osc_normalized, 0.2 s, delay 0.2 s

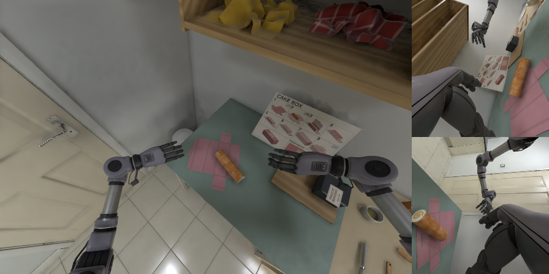R 449 -305 290, 69 32 -64, -32 94 13, 96, tips 15 -12 123, 26 105 124, 5 106 125, -16 106 122, -40 102 103. L 508 160 190, 57 -44 -69, 5 86 -51, 96, tips 15 12 123, 26 -105 124, 5 -106 125, -16 -106 122, -40 -102 103. Base. Head 0 57. Camera 230 -1 786, 54 0 -84, 0 -100 0

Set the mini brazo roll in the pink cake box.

[0.025, 0.141, -0.205, -0.023, -0.014, 0.074, -0.97, 0.001, 0.008, 0.002, 0.000, -0.016, 0.001, 0.000, -0.020, 0.000, 0.000, 0.000, 0.000, 0.002, -0.002, 0.008, 0.000, 0.000, 0.000, 0.000, 0.000, 0.000, -1.00, 0.000, 0.000, 0.000, 0.000, 0.000, 0.000, 0.000, 0.000, 0.000, 0.000, 0.000, 0.000, 0.000, 0.000, 0.000, 0.000, 0.000, 0.000, 0.000, 0.000]
